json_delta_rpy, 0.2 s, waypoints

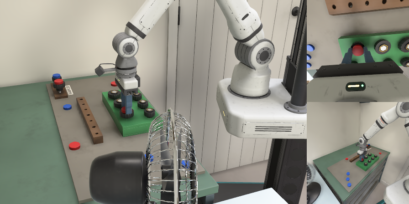R 524 190 87, 1 0 -100, 37 -93 0, 34. Camera 423 1285 658, 1 -89 -45, -100 -1 1

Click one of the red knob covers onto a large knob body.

{"arm": {"position": {"x": 0.1, "y": 0.0, "z": -0.3}, "rotation": {"roll": 0.0, "pitch": -0.1, "yaw": 0.0}, "grip": 0.45}}
